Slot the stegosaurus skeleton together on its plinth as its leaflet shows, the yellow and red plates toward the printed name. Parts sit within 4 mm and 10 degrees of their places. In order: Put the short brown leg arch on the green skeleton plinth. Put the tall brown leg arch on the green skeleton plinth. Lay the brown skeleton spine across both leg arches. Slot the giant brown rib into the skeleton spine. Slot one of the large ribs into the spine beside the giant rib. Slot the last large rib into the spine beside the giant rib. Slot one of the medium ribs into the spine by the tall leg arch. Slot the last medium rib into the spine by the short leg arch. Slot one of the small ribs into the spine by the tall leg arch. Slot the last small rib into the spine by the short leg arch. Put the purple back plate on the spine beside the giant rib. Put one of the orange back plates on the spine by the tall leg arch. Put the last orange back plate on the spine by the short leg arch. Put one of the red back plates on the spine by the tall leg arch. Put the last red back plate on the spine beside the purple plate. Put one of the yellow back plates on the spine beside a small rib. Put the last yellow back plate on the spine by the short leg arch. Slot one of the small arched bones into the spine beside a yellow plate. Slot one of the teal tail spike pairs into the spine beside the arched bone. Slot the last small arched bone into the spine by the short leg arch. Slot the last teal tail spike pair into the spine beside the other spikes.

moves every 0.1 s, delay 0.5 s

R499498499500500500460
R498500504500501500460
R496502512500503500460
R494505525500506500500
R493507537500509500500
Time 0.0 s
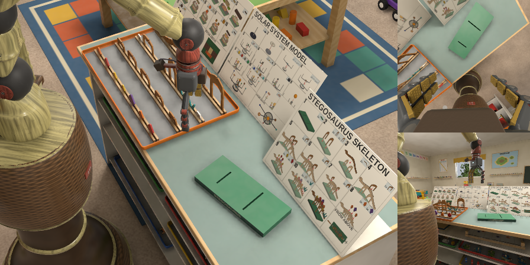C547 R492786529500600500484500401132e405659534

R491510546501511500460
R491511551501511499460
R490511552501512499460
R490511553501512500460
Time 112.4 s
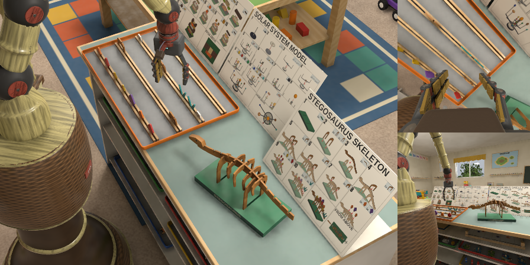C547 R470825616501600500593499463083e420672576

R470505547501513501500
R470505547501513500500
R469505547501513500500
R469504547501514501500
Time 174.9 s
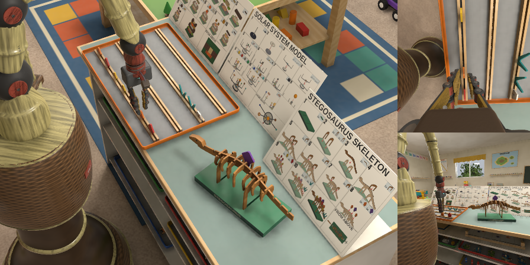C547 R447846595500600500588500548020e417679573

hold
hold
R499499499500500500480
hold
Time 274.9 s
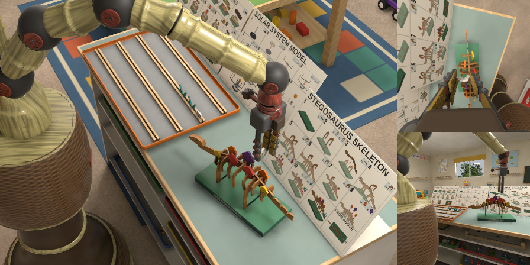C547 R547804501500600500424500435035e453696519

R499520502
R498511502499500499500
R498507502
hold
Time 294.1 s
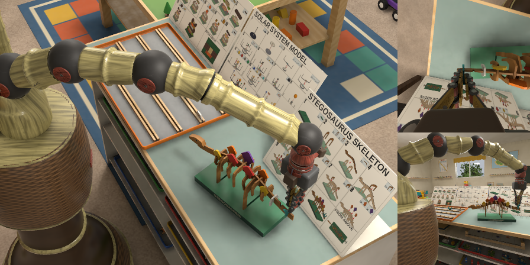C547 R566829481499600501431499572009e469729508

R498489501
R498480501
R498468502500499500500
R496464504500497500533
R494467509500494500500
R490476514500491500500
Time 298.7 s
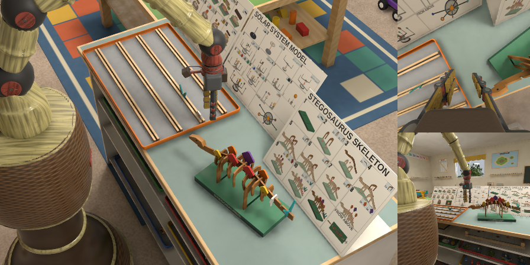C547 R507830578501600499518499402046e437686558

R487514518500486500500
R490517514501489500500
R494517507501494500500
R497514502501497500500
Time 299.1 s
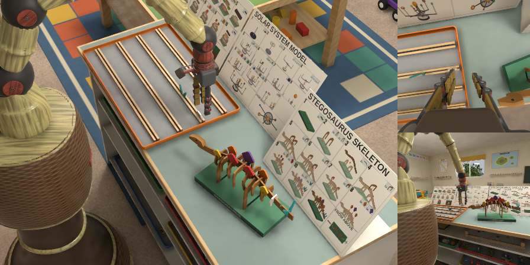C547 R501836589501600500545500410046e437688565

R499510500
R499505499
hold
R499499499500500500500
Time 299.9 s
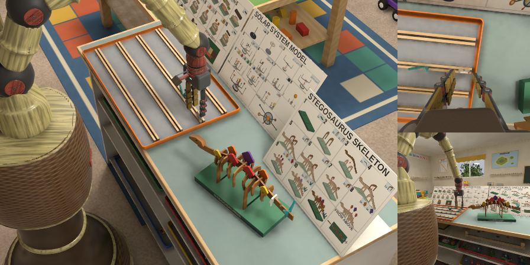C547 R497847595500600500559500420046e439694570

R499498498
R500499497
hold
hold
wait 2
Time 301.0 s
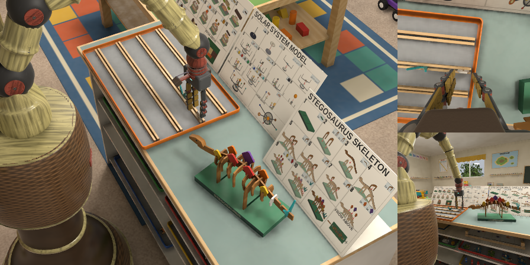C547 R497847595500600500559500420046e440694570

R499513499
R499511499
R499507499
R499502499
hold
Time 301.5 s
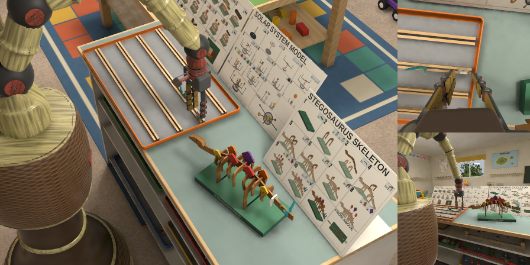C547 R497851595500600500559500420046e441696570

hold
R499499499500500500478
hold
hold
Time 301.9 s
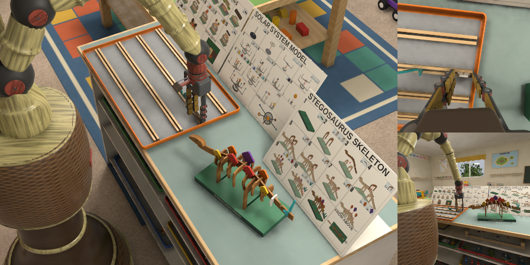C547 R497854595500600500559500420046e442699571

hold
hold
hold
hold
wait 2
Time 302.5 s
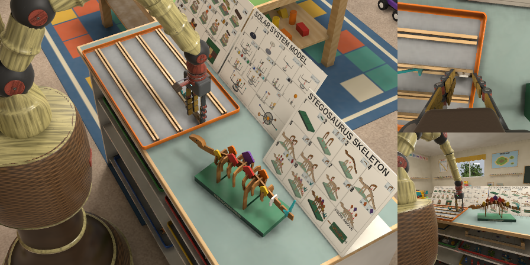C547 R497854595500600500559500420043e443699571

hold
R500490499
R500481498
R500471496500502500500
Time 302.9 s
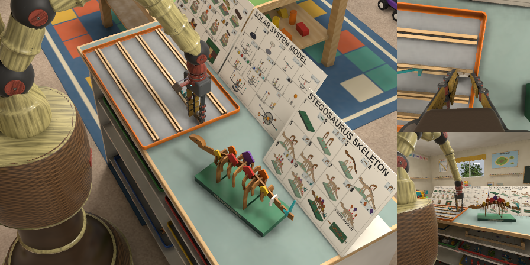C547 R497854595500600500559500420035e443699571

R500467492500505500500
R502470486500509500500
R503478480500512500500
R505483474500515500500
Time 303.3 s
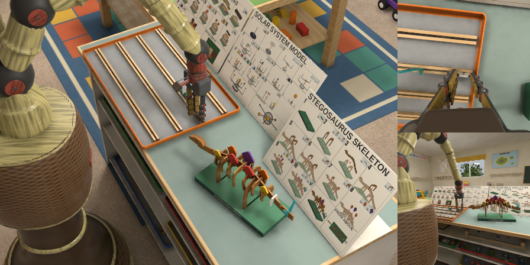C547 R497849595500600500559500419035e441696570

R506482471500518500500
R505482469500519501500
R504482469499519500500
R504482469499519500500
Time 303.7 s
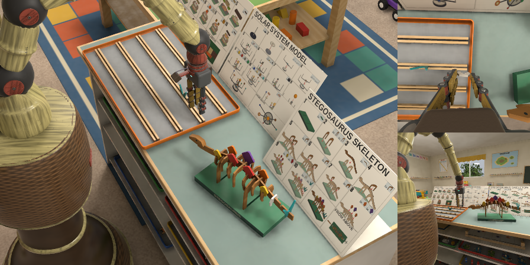C547 R498840590501600500549500413035e437689565

R505481469499519500500
R505482469500519500500
R505482470500519500500
R505482470500518500500
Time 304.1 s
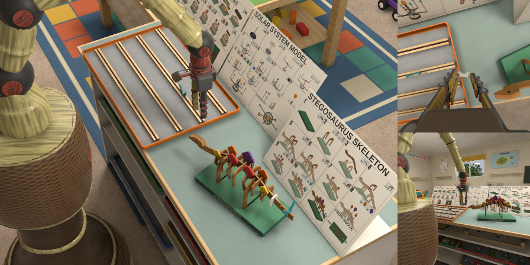C547 R501833577500600501524500403035e435684558

R505483469499518500500
R505483469499519500500
R505483469500519500500
R505483469500519500500
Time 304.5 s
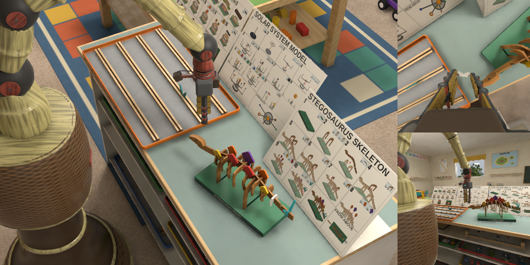C547 R503826565501600501497501400035e432680551

R505484469500519500500
R505485471499518500500
R504487473499516500500
R503494478499513500500
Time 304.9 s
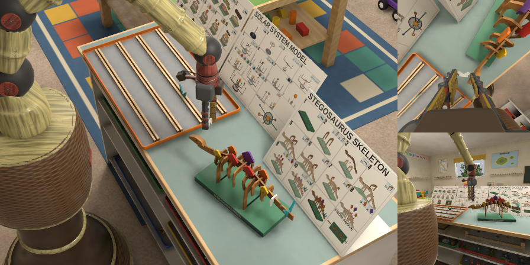C547 R506819552501600500470501405035e430677544

R502502484500510500500
R501515491500506500500
R500524496
R499524498
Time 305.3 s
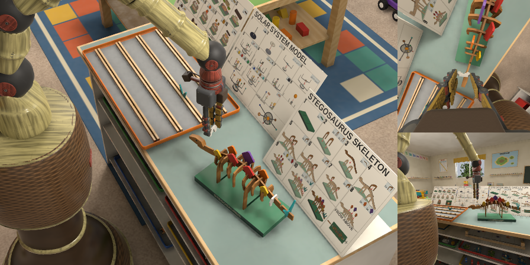C547 R508813540501600500446500416035e429675539

R499517499
R498509499
R498505500
hold
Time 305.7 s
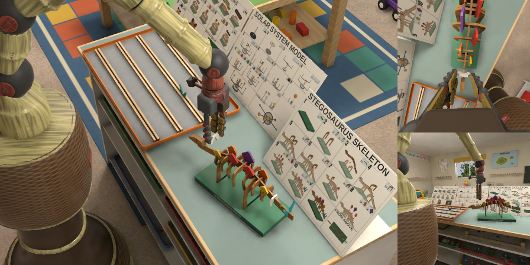C547 R509819535500600500438500422035e433678537

R499500500
hold
hold
hold
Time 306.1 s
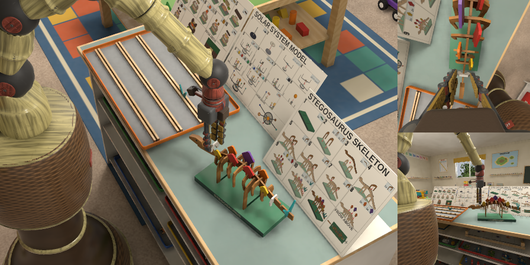C547 R509825535501600500438500422035e435681537

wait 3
R498501500497501498500
R497505500494501495500
R497506500495500496500
R499505500
R500506500
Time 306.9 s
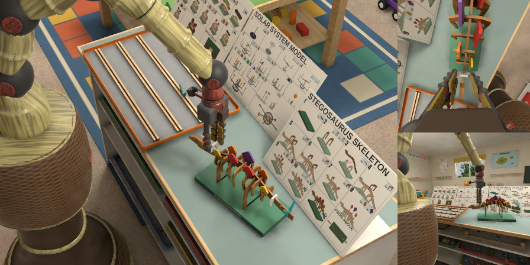C547 R509825535501600500438500422035e435681537

R499508499
R499506499
R499503499
hold
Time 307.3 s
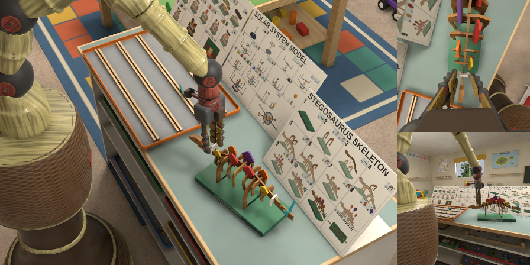C547 R509828535505600494437498422035e435681539

hold
hold
hold
hold
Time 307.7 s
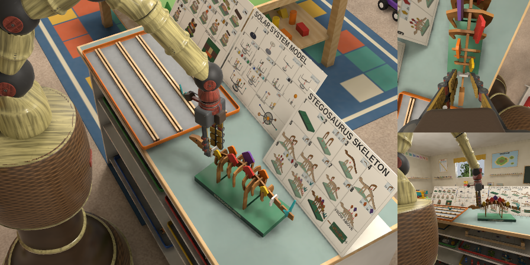C547 R509831535505600494437499422035e436683539

hold
R499501500
R499503500
R499503499
R499501499500500499511
R499500499
R499499500500500500500
hold
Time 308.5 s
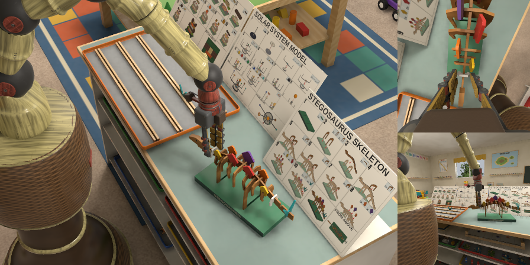C547 R509832536505600494437498422035e437684539

hold
hold
hold
hold
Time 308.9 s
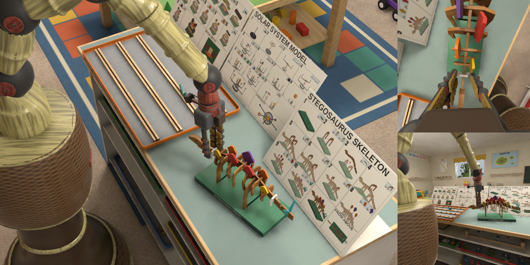C547 R509833535505600494437499422038e437684539

R499489499
R499479499
R499467500
R497461502500500500474
R497466509500501500500
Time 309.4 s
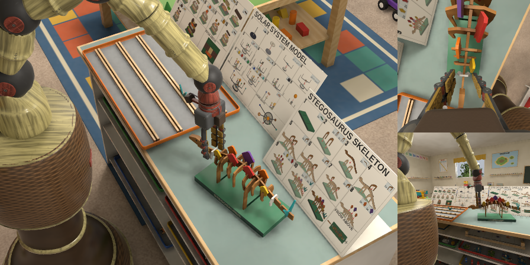C547 R509832535505600494437498422046e437684539

R495478518501502501500
R491494531501504501500
R487504543501505501500
R484510550501506501500
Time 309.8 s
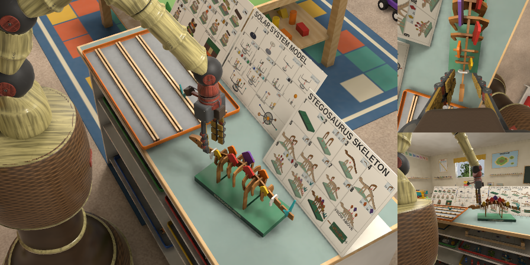C547 R508821536506600494437499422046e431678539

R483511553501507501500
R483511553502507501500
R484511553502507501500
R484511552502507500500
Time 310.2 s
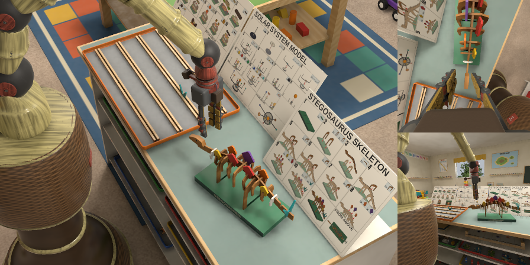C547 R505817548504600495433499426034e427675544

R484512552503507500500
R484512553503506500500
R484511553502506501500
R484512553502507501500
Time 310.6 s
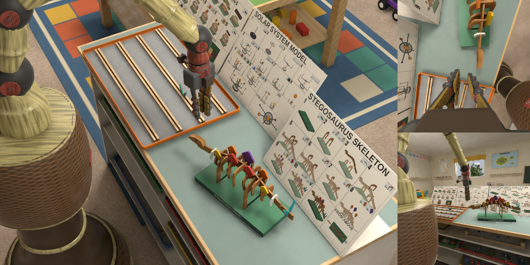C547 R498822571502600495426498433020e427677555

R484511553503507501500
R483512552503507500500
R484512551503506500500
R486515544502506500500
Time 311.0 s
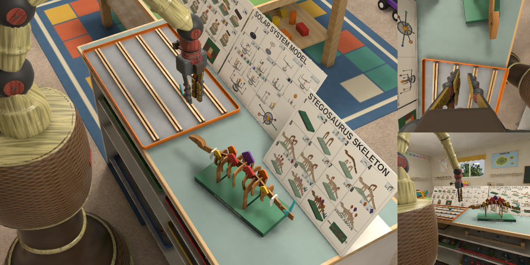C547 R492828593501600496420499440020e427681566

R490517535502505500500
R493518520
R497516509502501500500
R499511501
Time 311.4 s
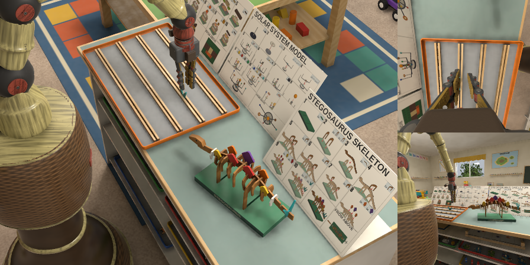C547 R485834615500600498415500448020e427686578

R499506499
R500501500
hold
hold
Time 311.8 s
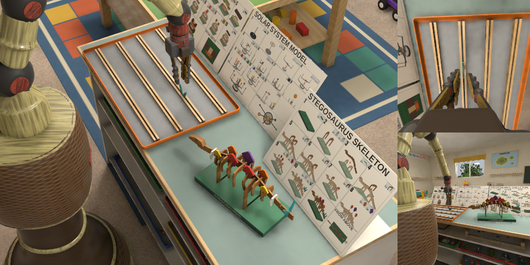C547 R482841626500600499412500452020e429692585

R499498499
hold
hold
hold
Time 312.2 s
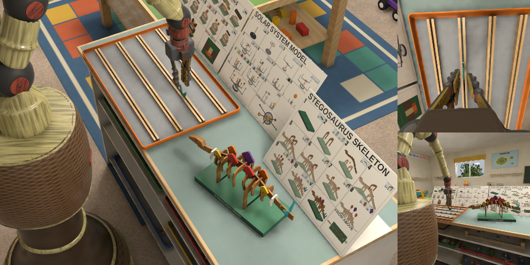C547 R482843626500600500412500452020e429693586

hold
R499502499
R499506498
R499510498
R499511498
R499511499
R499509499
R499507499
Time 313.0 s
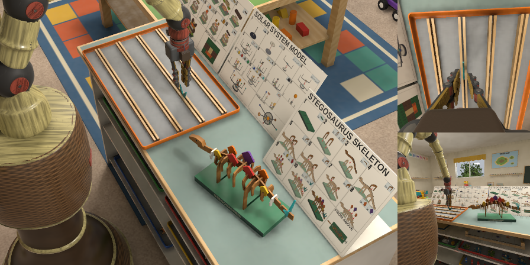C547 R482845626500600500412500452020e430694586

R498505498
hold
R499499499
R500498500500500500480
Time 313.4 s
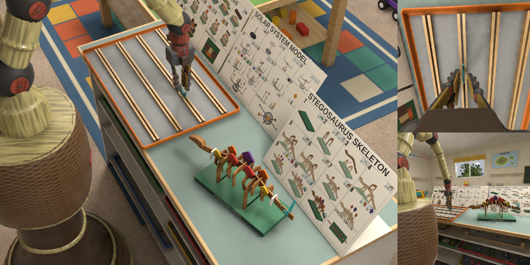C547 R482850626500600500412500452020e432697588

hold
R499498499
hold
hold
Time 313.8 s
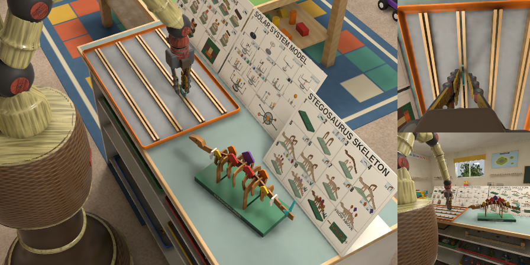C547 R482852626500600500412500452020e432698588

hold
R499498499
hold
hold
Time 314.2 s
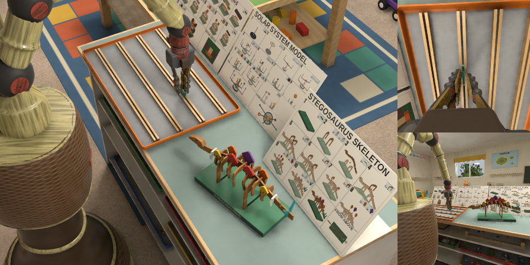C547 R482852626500600500412500452007e432698588

hold
R499490499
R499480498
R502470495501501500500
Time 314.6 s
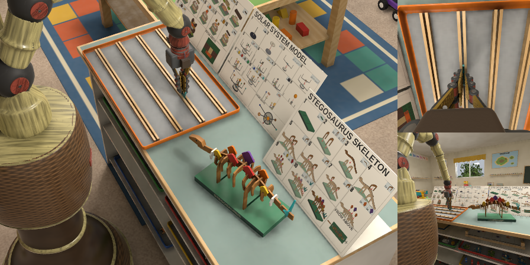C547 R482852626500600500412500452004e432698588

R505467489500503500500
R513471477500506500500
R519477465500509501500
R523480458500511501500
R524480455499512500500
R524481454499512500500
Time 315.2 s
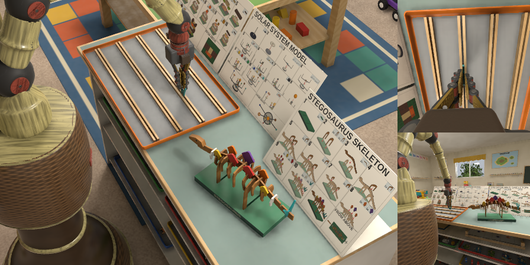C547 R482843625500600501412501453004e429691584

R523481454499512500500
R524481454499512500500
R524481454499512500500
R525481453499512500500
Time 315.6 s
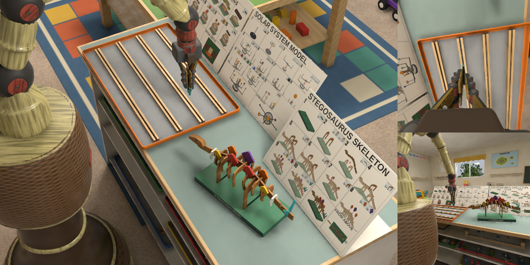C547 R491834610499600501406500465004e431686573

R525481453499512499500
R525481454499512499500
R524481454499512500500
R524481454499512500500
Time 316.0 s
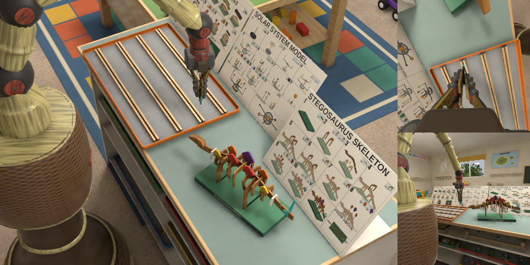C547 R502827591499600501402499483004e433683562

R525481454499512500500
R524481454499512500500
R524482454500512500500
R524481454500512499500
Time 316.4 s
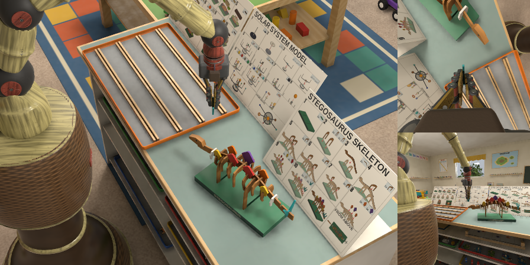C547 R512819572500600501400500500004e436682553

R524482454499512500500
R525481454499512500500
R524482454499512500500
R524482454500512499500
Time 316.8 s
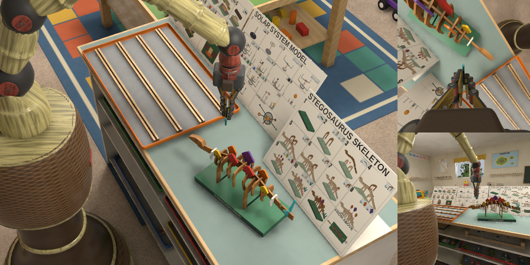C547 R525811550499600501402499520004e439682543

R524484454500512499500
R524492453499512500500
R525502453499512500500
R524512454499512500500
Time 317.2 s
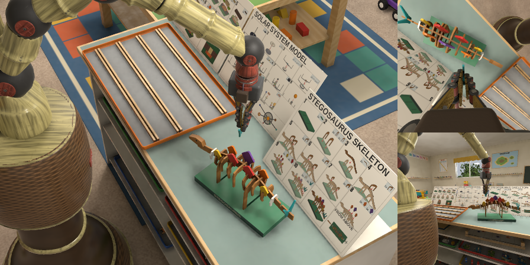C547 R536804531499600501407499537004e444685535

R523517455500512499500
R522521457500512499500
R521525460499511499500
R517528468499509499500
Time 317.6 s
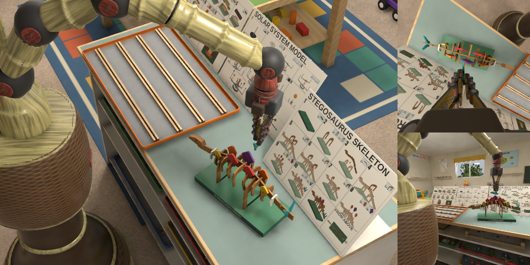C547 R546800512499600501415498553004e451692525

R512528477499506499500
R506523488499504499500
R502516496
R499509500
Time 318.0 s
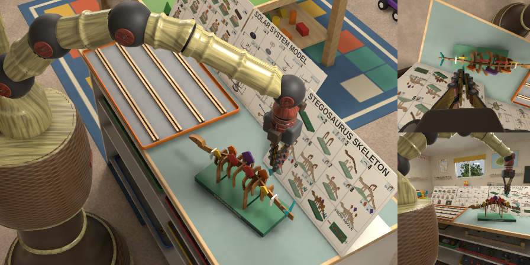C547 R556808495498600502425498566004e461707515

R498505501
R498502501
R499500501
hold
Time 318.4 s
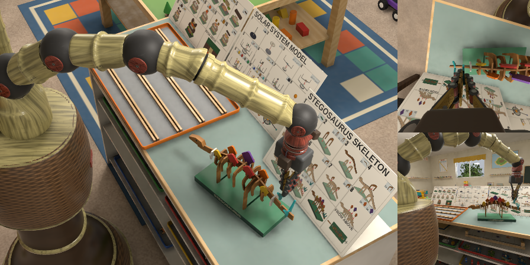C547 R561819486498600502430498572004e465718511

hold
hold
hold
R498498502
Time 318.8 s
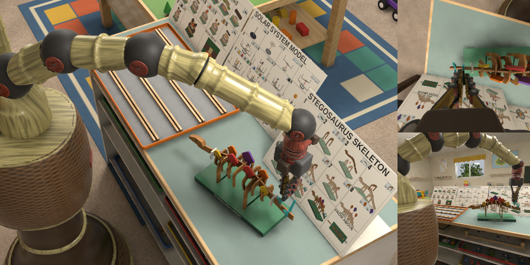C547 R561822486499600501430498572004e465718511

R498498503
hold
hold
R498498501
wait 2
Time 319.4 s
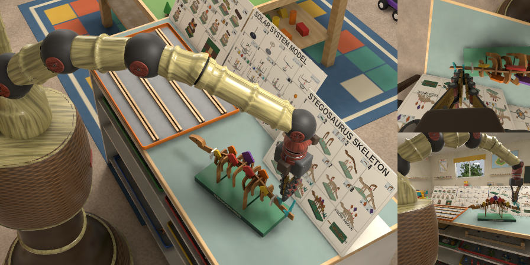C547 R561822486499600501430498572004e465718511

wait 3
R498500500
R498502500
R498504500499501500500
R498505501
R498506501
R498506501
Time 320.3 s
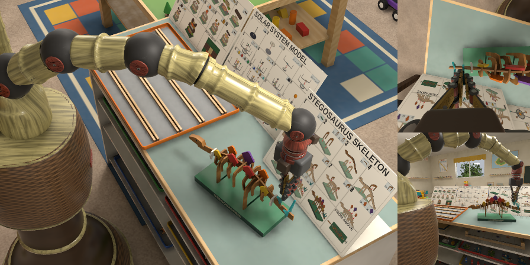C547 R561822486499600501430498572004e465718511

R498504501
R499502501
hold
hold
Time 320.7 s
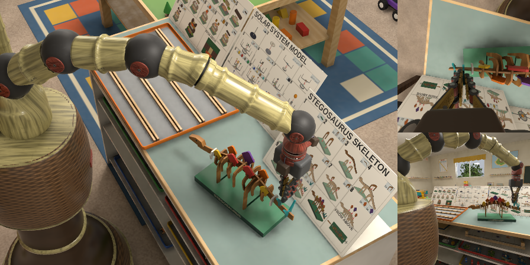C547 R561825486499600500431499572004e466720511

hold
R498499501
hold
hold
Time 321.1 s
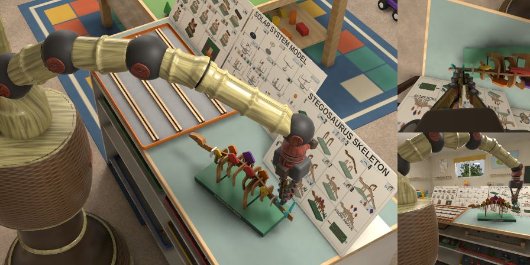C547 R561827486499600500431499572004e466721511

hold
hold
hold
hold
